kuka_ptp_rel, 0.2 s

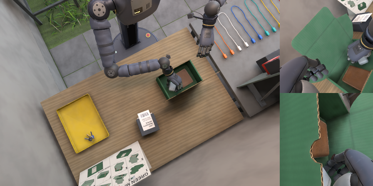R joints 51 19 -75 97 13 -71 21, 570 -6 23, 37 -33 -87, 70 72 2, 46, tips 14 15 125, 21 76 126, 4 77 126, -12 70 121, -27 72 109. L joints 86 72 -81 134 64 -56 40, 465 186 223, 16 -9 -98, -85 50 -18, 68, tips 15 -5 124, 21 -88 125, 4 -88 125, -12 -88 122, -28 -89 109. Torso joints 676. Base. Camera 658 -304 1174, -14 7 -99, 48 88 0

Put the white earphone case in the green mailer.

R: GRIP(51.8)
R: SET_thumb({thumb_x 0.0, thumb_y -0.3, thumb_z -0.1})
R: SET_index({index_x 0.0, index_y 2.0, index_z -0.1})
R: SET_middle({middle_x 0.0, middle_y 1.9, middle_z -0.1})
R: SET_ring({ring_x 0.0, ring_y 8.5, ring_z 0.0})
R: SET_little({little_x 0.0, little_y 8.5, little_z 0.0})
L: GRIP(67.4)
